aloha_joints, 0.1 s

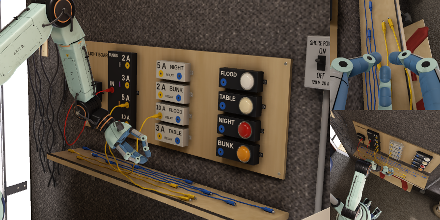R joints -21 37 115 83 -51 146, 520 12 121, 54 -58 -61, -51 35 -79, 14, tips 0 -15 147, 13 7 146, -13 8 146. Torso joints 246. Base. Camera -320 -1475 583, 52 84 -18, 85 -52 2
[-0.358, 0.639, 2.004, 1.449, -0.883, 2.554, 0.10, 0.000, -0.015, 0.147, 0.013, 0.007, 0.146, -0.013, 0.008, 0.146, 0.246, 0.000, 0.000, 0.000]

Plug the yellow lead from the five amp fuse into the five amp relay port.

[-0.284, 0.757, 1.808, 1.648, -0.881, 2.430, 0.10, 0.000, -0.015, 0.147, 0.014, 0.008, 0.146, -0.013, 0.008, 0.147, 0.246, 0.000, 0.000, 0.000]
